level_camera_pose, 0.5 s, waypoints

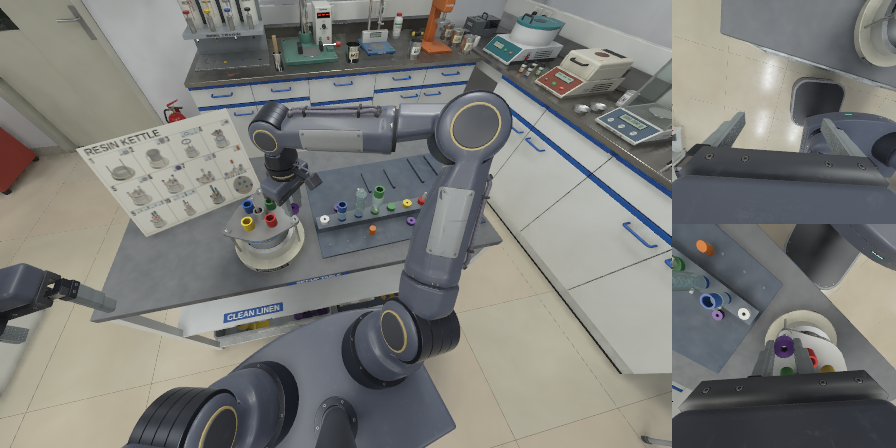R -111 454 371, 0 100 1, -53 1 -85, 26. L -427 373 79, 0 100 0, 93 0 37, 110. Base. Head -22 55. Camera 659, 0 82 57, 100 0 0
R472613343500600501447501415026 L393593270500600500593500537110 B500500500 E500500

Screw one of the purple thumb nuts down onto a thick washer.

R470619343500600501446501416000
